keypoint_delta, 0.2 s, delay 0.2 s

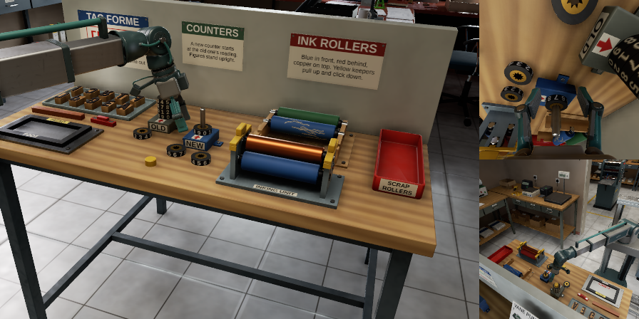R -134 474 1093, 31 95 1, -3 0 100, 64. Base. Camera 1388, 2 47 88, 100 -4 0

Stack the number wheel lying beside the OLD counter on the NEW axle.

R420496498524500530470500519 B500500500
